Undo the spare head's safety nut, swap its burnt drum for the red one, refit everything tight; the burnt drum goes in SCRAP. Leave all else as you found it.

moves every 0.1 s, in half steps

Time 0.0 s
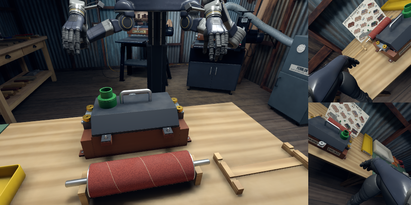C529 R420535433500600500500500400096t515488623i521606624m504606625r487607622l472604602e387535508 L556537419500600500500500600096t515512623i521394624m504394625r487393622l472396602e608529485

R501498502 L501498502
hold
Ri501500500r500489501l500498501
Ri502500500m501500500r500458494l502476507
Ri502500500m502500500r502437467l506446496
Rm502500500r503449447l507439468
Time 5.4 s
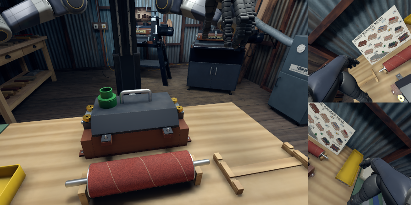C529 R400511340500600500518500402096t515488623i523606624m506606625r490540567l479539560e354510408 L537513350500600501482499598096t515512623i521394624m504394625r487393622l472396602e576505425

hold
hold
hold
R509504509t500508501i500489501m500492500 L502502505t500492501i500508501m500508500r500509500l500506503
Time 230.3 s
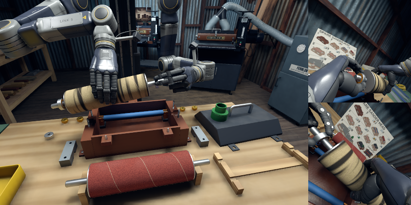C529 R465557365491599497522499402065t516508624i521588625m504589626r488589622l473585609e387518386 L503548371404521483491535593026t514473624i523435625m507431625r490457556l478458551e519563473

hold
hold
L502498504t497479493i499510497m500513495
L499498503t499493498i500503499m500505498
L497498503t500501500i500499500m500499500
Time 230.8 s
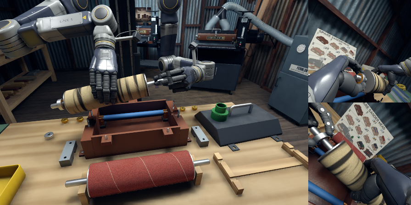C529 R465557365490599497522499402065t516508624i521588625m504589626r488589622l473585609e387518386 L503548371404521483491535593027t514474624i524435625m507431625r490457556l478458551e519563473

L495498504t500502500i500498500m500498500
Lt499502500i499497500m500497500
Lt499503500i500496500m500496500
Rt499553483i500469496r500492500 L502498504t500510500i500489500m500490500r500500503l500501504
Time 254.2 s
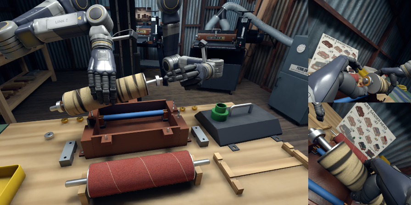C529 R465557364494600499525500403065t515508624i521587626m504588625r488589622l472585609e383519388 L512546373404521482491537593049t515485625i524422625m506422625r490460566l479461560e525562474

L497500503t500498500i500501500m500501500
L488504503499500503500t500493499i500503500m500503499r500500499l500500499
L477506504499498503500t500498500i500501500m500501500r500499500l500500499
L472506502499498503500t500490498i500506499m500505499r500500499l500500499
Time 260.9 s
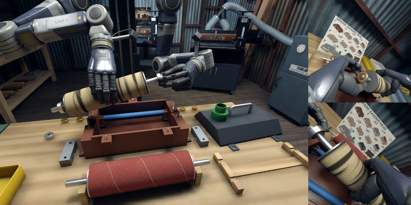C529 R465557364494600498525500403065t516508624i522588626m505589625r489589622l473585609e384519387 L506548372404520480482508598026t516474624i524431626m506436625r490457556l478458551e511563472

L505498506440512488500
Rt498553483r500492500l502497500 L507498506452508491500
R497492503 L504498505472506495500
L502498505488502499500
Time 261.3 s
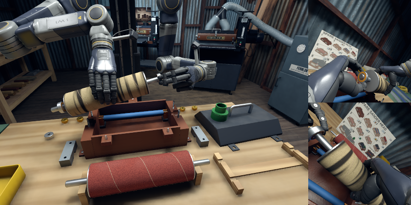C529 R465557365494600498525500403065t515508624i522587626m505589625r488589622l473585609e384519387 L506548373404520481489535593026t515474624i524431626m506436625r490457556l478458551e516563473

L502496504
hold
hold
L501498506t498477492i498516495m500507497
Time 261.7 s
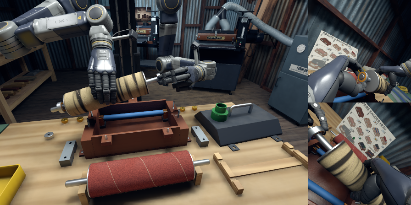C529 R465557365494600498525500403065t515508624i522587626m505589625r488589622l473585609e383519388 L506548373404520480488535593026t515474624i524432626m506436625r490457556l478458551e516563473

L498498505t499492498i499505499m500503499
L497498503t500501500i500499500m500499500
L497498503t500502500i500498500m500498500
Rr501492500l501496501 Lt500502500i500497500m500496500
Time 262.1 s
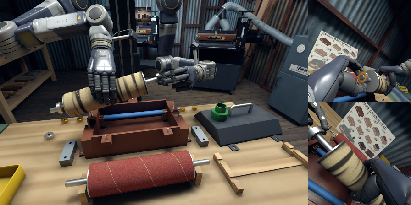C529 R465557364494600499525500403065t514508624i522587626m505589625r488589622l473585609e383519388 L505548372404520480488536593031t515477624i525430626m506434625r490457556l478458551e515563473

Lt500503500i500496500m500496500
Lt500509500i499491500m500489500r500500503l500501504
L502498505t500509499i499494499r500501504l500501503
Rt502553484r500493500 Lt500505500r500502507l501502506
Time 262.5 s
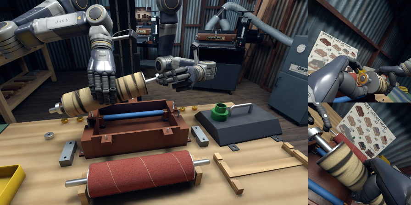C529 R465557365494600499525500403065t513508624i522587626m505589625r489590622l473586609e383519388 L506548373404520480488536592048t515486624i524422626m506424625r490458559l478459554e515563473

Lt500501500r500501504l500501503
Lt500498500r499500504l500500503
Lt500498500r500500502l500500502
Rt503554484m500482497l500496501 L498498505497500499500r500500502
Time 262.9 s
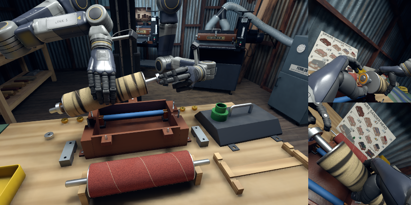C529 R465557365494600499525500403065t513508624i522587626m505589625r488590622l473586609e383519388 L506548373404520480488537592048t515485624i524422625m506422625r490459564l478460558e515563473

L493498510497498497500r500500502
Rt504554483 L491496513498496496500l501500501
L492494510499496498500r500501501
Lr500501501
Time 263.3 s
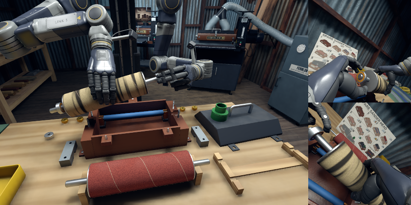C529 R464557365494600499525500403065t514508624i522587626m505589626r488589622l473586609e383519388 L504547374405521477487538592047t515484624i524422625m506422625r490459566l479460559e507563471

hold
hold
hold
Rt505554483m500482496
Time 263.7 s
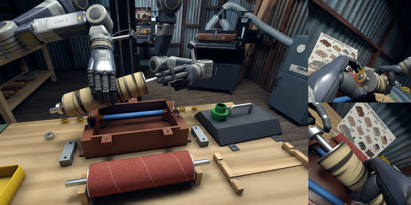C529 R465557364494600499525500403065t514508624i522587626m505589626r488589622l473586609e383519388 L504547374405521478487538592047t515484624i524422625m506422625r490460566l479460559e507563471

L499498503
L498498501501500497500
Lt500492500i500508500m500508500
Lt500488500i500512500m500512500
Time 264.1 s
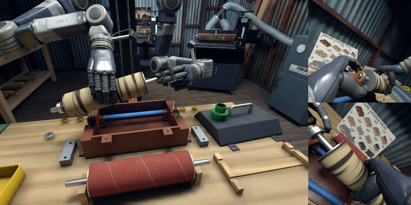C529 R465557365494600499525500403065t516508624i522587626m505589625r488589622l473585609e383519388 L504547373405523478487537592040t515481624i524426625m506426625r490460566l479460559e508563471

L502498504t500489500i500511500m500512500
Lt500499500i500501500m500500499
Lt500494498i499501499m500502498r500500499
L498498505t502482494i499506497m500507496r500500497l500500498
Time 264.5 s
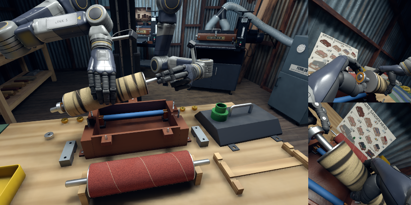C529 R465557365494600498526500403065t515508624i522587626m505589625r488589622l473585609e383519388 L504547373405523478487537592030t515475624i523430625m506430625r490460566l479460559e509563471

Lt503473490i498513496m500514495
Lt503475491r500500497l501500497
Lt502475491i498515496m499516494r500500497
Ll501499498
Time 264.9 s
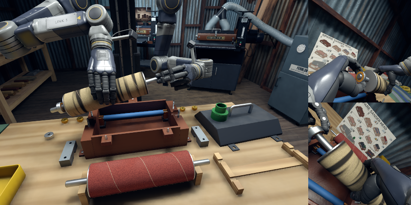C529 R465557365494600499525500403065t515508624i522587626m505589625r488589622l473585609e383519388 L504547373405523478487538592027t515473623i523431624m506431624r490460562l479460556e508563471

Lr500500497l500500498
Lt503474491m500515495l500500498
Lr500499497l500500498
hold
Lr500499498l500499498
hold
Lr500499498
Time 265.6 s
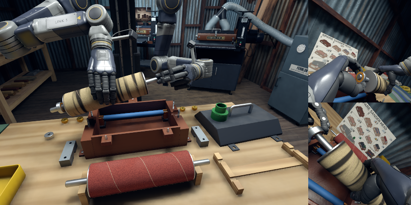C529 R465557365494600499526500403065t515508624i522587626m505589625r488589622l473585609e383519388 L504547373405523478487538592027t515473624i523432625m505431625r490459557l478459552e508563471

hold
hold
L502498505r499498499l500499499
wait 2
L502498505518496505500
L504498505537492510500
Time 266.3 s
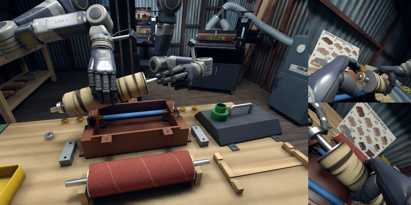C529 R465557365494600499526500403065t516508624i522587626m505589625r488589622l473585609e383519388 L504547374405522478485529595027t513473623i523432624m506431625r490457556l478458551e507563471

L504496505551488512500
L504496505563486513500
L505498506566484514500t509473491i499513497m500516494
L507498506566484514500
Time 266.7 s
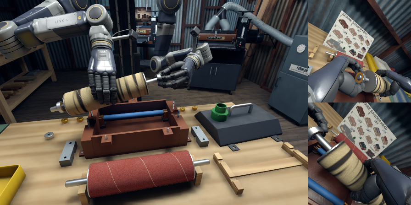C529 R465557365494600499526501403065t516508624i522587626m505589625r488589622l473585609e384519387 L505547374405522478474483595027t511473623i524433625m507430625r490457556l478458551e508563472

L507498506568484515500
L509498505568482515500
L506498504566484514500
L504498505566484514500t508473490i497510497m498518493
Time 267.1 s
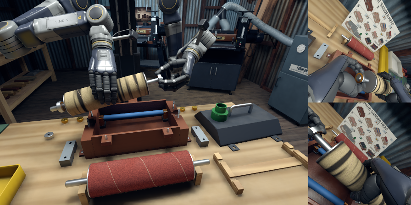C529 R465557365494600499526501404065t515508624i522587626m505589625r488589622l473585609e384519387 L505547374405522479469437571026t513473624i524435625m507430626r490457556l478458551e533561472

L504498505568484515500
L504498505568484515500e601456441
L504498505568484515500
L504498505568484515500
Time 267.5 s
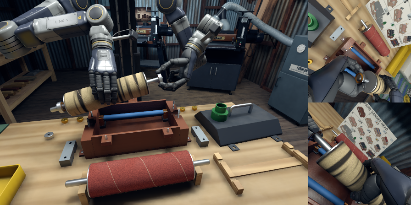C529 R465557365494600499527501404065t515508624i522587626m505589625r489589622l473585609e383519387 L506547374405522478472408528026t515473624i523434625m506430626r490457556l478458551e553554461

L502496505567484513500
L502496505567484513500e538458439
L502498505568486515500e542454446
Rt505554483i497472496l499497501 L502498505566486516500e547446454
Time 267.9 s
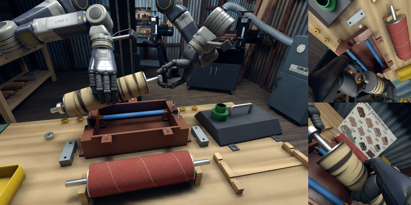C529 R465557365494600499527501404065t515508624i522587626m505589625r489589622l473585609e383519388 L506547374405522478483404477026t515473624i523434625m506430626r490457556l478458551e562545448

L504498505559486513500
L505498506544490509500
Rt506554483l500498500 L503498507510498502500
L502496505475506494500e505502515
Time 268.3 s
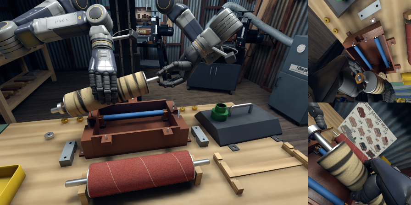C529 R465557365494600499527501404065t515508624i521587626m505589625r488589622l473585609e383519388 L506547374405522478488409460026t517473624i523434625m505431626r490457556l478458551e565540444

L502496505451512489500
L503498507439516486500
Rl500497500 L503498507436516485500t499473490m500514493
L502498505434516486500t495474491i499512496m501513494e481530555
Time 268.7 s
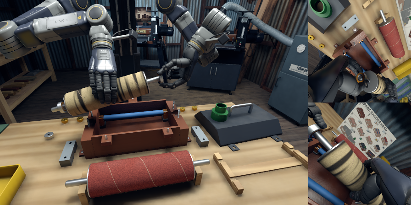C529 R465557365494600498527500404065t517508624i521587625m505588625r488589622l473585609e383519388 L506547374405522478476403504024t526472623i522433625m504434624r490457556l478458551e563545452

L504498505434516484500t490475491i499513496m501511495
L504498505434516484500
L502496505432516485500t488475491
L502496505431516483500t487475491e430542564
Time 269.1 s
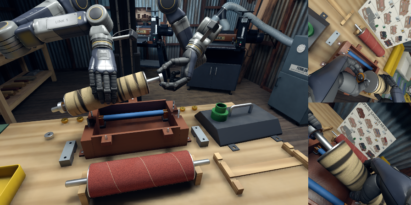C529 R465557365494600498527499404065t517508624i521587625m505588625r488589622l473584609e383519388 L506546374405522479470420553024t524472623i523433625m505433625r490457556l478458551e554553466

Rt503554483r500493499 L502498505431516483500
L503498507432516485500t488475491m501513495
L502498505432514485500
L503496503431514483500t490476491i500513496m501515494e355526500
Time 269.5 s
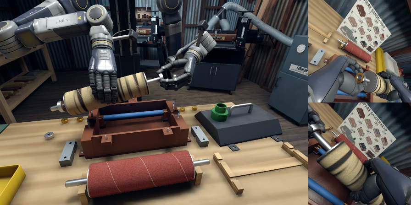C529 R465557365494600498527499404065t517508624i521587625m505588625r488588621l473585609e383519388 L507546374405522478471460587026t519472624i523433625m506431626r490457556l478458551e531561476

Rt503554483m500483497r500492500 L503496503431516483500
L502498504431516483500e394500473
L502498505432514485500i498508497m500518492
L503502507435516483500t499477492i498506498m498522491e500500504
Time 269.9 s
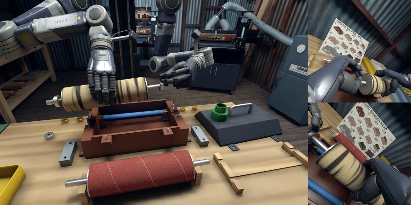C529 R464557364493600498526500403065t516507624i520587626m504588625r488588621l473585609e383519388 L507546374405522478480510597000t511453617i523444621m507442621r490457556l478458551e507563471

L505500506443514486500t507488496i499505499m499510497e527504507
L502500505456510491500i499505499e529502507
Rt502554483i500471496r501492500l500496501 L500500504490502498500t503517507i502492504m500494504r500501502l501501502
L497498503510498502500i502491504r500503507l501502506
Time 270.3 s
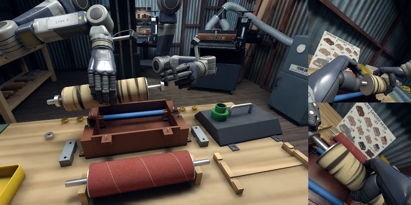C529 R465557364493600498525500403065t517508624i520588626m504588625r488588622l473585609e384519387 L508546374405523478486530594001t514458621i523442624m506441624r490458557l478459552e511563472

Lr500502507l501502506
Lm500497501r500501505
Li500499500l500500502
R502492504500500500500 Lt501506500i500495500m500495500r500500502l500500502
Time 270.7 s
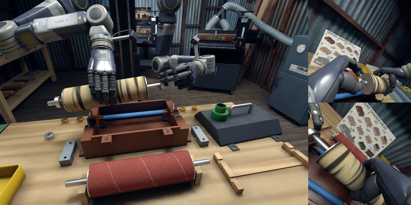C529 R465557364493600498525500403065t517508624i521587626m504588625r488588622l473585609e384519387 L507546374405523478485529595018t515469624i524437625m506435626r490459563l478460557e510563472

Rt501554483 Lt500514500i500487500m500486500r500500502
L500498504t500515500i500485500m500482499r500500502
R499490503 Lt500511500l500500501
Lm500497500
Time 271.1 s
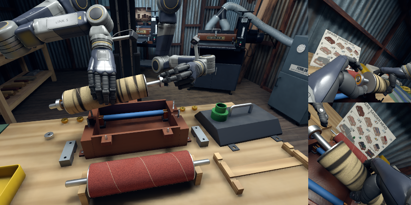C529 R465557364493600499525500403065t517508624i521587626m504588625r488588622l472585609e384519387 L507546374405523478485529595049t515484624i524422625m506418625r490459565l478460559e510563472

Lm500503500l501501501
Rt500554483l501496500
Lm500502500
L504498505r500500501
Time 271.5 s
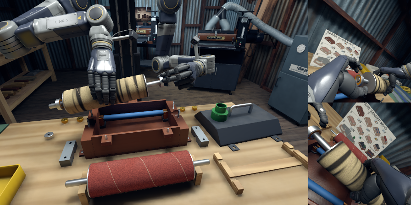C529 R465557365493600499525500403065t516508624i521587626m504588625r488588622l472585609e384519387 L507546374405523478485529595049t515485624i524421625m506421625r490459566l479461560e510563472

Rt500554483l501498501 L516496506
L530496508498502501500
L545494506492504501500
L550492504489506500500
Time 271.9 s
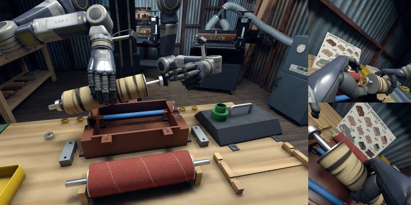C529 R464557365493600499525500403065t515508624i521587626m504588625r488588622l472586609e384519387 L515545375405522479487532594049t515485624i524421625m506422625r490459566l479461560e518563473

L547492503489508500500
L536492501491506500500
L517494503
hold
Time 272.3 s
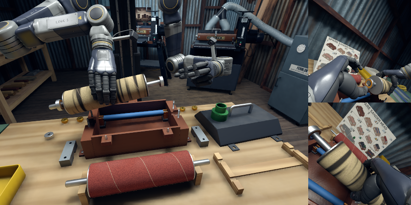C529 R465557364493600499525500403065t515508624i521587626m504588625r488588622l472586609e384519387 L522544375404521482491536593049t515485624i524421625m506422625r490459566l479461560e530562473

hold
hold
hold
hold
L499498503
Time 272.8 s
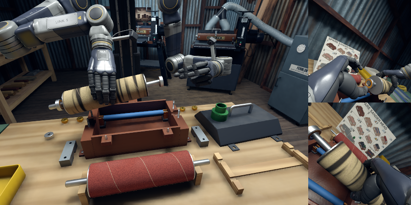C529 R465557365493600499525500403065t515508624i521587626m504588625r488588622l472586609e384519387 L521544375404521482490536593049t515485624i524421625m506422625r490459566l479461560e530562473

L498498501
hold
hold
hold
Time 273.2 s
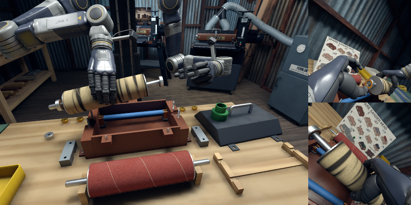C529 R465557365493600499525500403065t515508624i521587626m504588625r488588622l472586609e384519387 L521544375404521482490536593049t515485624i524421625m506422625r490459566l479461560e530562473

Le515496509
Le530492517
Le540490521
Le545486521
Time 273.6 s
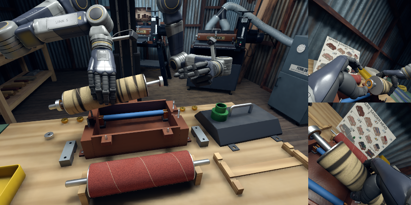C529 R465557365493600499525501403065t515508624i521587626m504588625r488588622l472586609e384519387 L521544375404521482490536593049t515485624i524421625m506422625r490459566l479461560e535560476

Le547482522
Le552478523
Le556474521
Le557470518
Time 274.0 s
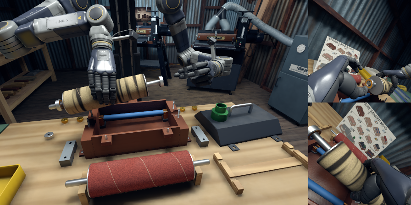C529 R465557365493600499525500403065t515508624i521587626m504588625r488588622l472586609e384519387 L521544375404521482490536593049t515485624i524421625m506422625r490459566l479461560e546556481

Le541478512
hold
L497498503
hold
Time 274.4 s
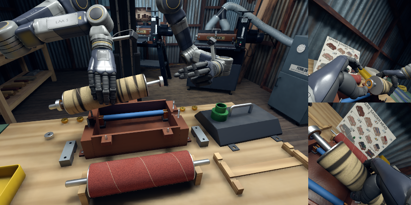C529 R465557365493600499525500403065t515508624i521587626m504588625r488588622l472586609e384519387 L521544375404521482490536593049t515485624i524421625m506422625r490459566l479461560e551553483

hold
L486500502
L471504500
R499490503499502498500 L464506499
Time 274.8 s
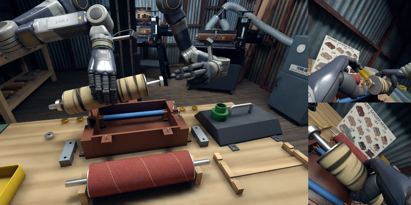C529 R465557365493600499525500403065t515508624i521587626m504588625r488588622l472586609e384519387 L517545374404521482490536593049t515485624i524421625m506422625r490459566l479461560e550554483

R497490503498502496500 L466504498
R497492503500502496500 L480502500e500502496
R499492503500502496500 L493500503e505498498
hold
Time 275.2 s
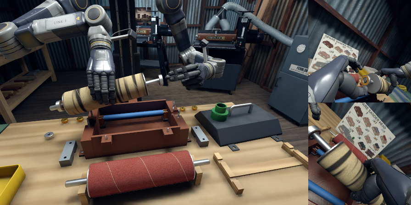C529 R465557364497600499524500403065t515508624i521587626m504588625r488588622l472586609e382520388 L514546374404521482490536593049t515485624i524421625m506422625r490459566l479461560e548555483

R500490504499500498500 L500498504498500501500
R499492503
hold
L499498503
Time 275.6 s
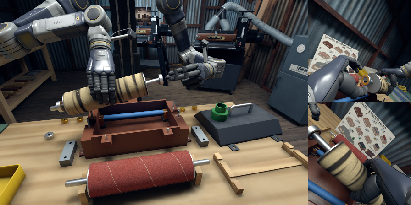C529 R465557364497600499524499403065t515508624i521587626m504588625r488588622l472586609e382520389 L514546374404520482490537592049t515485624i524421625m506422625r490459566l479461560e548555483

hold
L497500503t500499500
L485504500t501492499i499504499m500503499r500500499l500500499
Rt500554483i500472496m501483497r500493500 L472508495t500499500i500501500m500500501r500501500l500499500
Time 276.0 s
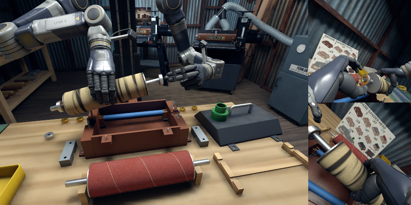C529 R465557364497600499524499403065t515508624i521587626m504588625r488588622l472586609e382520389 L512546373404520482490537592043t515481624i523423625m506423625r490460566l479461559e547555482

L465508496500502500500t501490499i499505500m500505500r500500499l500499499
L466506498t500503500i500500501m500500501r500500501l500500501
L480502500l500501500
Lm500498500
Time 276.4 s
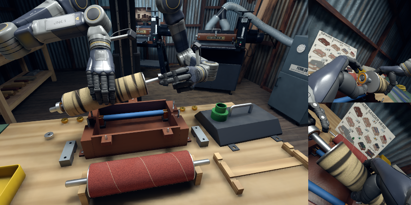C529 R465557364497600499524499403065t514508624i522587625m504588625r488589622l473586609e382520389 L506548372404520482491537593044t515482624i523424626m506424626r490460567l479461560e545556481

hold
hold
L498496510499496498500r500500499
L495494513499494498500l500499500
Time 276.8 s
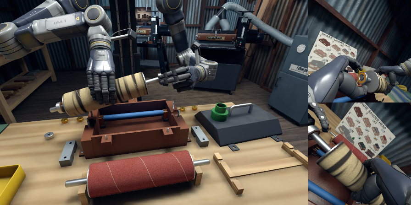C529 R465557364497600499524499403065t514508624i522587625m504588625r488589622l473586609e382520389 L506547373404521481489537592045t515483624i523424626m506423625r490460566l478462559e544557482

hold
hold
Rt503554483l500496501
hold
hold
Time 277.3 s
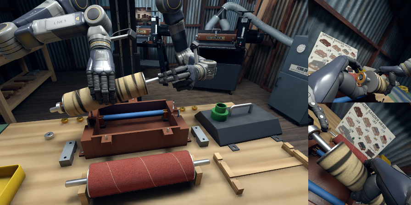C529 R465557364497600499524499403065t514508624i522587625m504588625r488589622l472586609e382520389 L506547373404521480489537592045t515483624i523424626m506423625r490460566l478461559e543557483

hold
L498498505
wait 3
Lt500492501i500510500m500508500
Lt500488501i500513500m500512500
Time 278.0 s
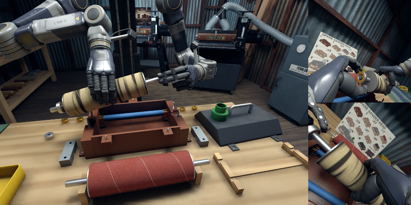C529 R465557364497600499524499403065t514508624i522587625m504588625r488589622l472586609e382520389 L506547373404521480489537592037t515480625i524429626m506427625r490460566l478461559e543557483

Rt504554483i499472496l501497500 Lt500489500i500509499m500512500
Lt500500499i500501499m500505500
Lt500492498i499507498m500502499
Lt501480494i499512497m500507496r500500498l501500498
Rl500495501 Lt503470491i498517496m499511495r500500497
